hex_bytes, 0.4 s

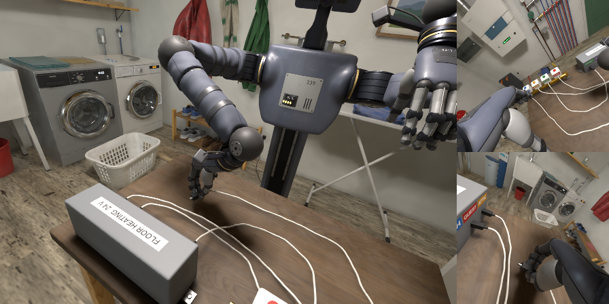R -36 400 459, -10 99 -9, -63 0 77, 7, tips 15 37 124, 24 59 125, 6 58 125, -10 43 56, -22 42 51. L 326 119 360, 0 100 0, 37 0 93, 96, tips 15 12 123, 21 -106 124, 4 -106 125, -13 -107 122, -28 -104 102. Base. Camera 459, 6 50 87, 99 -11 0

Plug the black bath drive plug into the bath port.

A2989C82B87A7FA451FFF800800800800800800800800800800800800800800800800800800800800800000800800800800800800800800800800800800800800800800800800
